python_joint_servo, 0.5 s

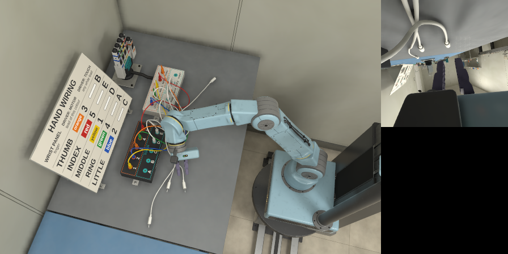R joints 5 36 19 76 8 99 39, 581 203 56, -28 71 -64, -93 -38 -1, 19. Torso joints 236. Base. Camera 468 594 1296, 9 -43 -90, -97 -23 1
arm.servo_j([0.079, 0.627, 0.329, 1.325, 0.143, 1.726, 0.688])
arm.gripper.move(0.019)
torso.move(0.236)
base.move(0.000, 0.000, 0.000)

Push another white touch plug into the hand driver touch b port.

arm.servo_j([0.048, 0.627, 0.327, 1.381, 0.190, 1.649, 0.698])
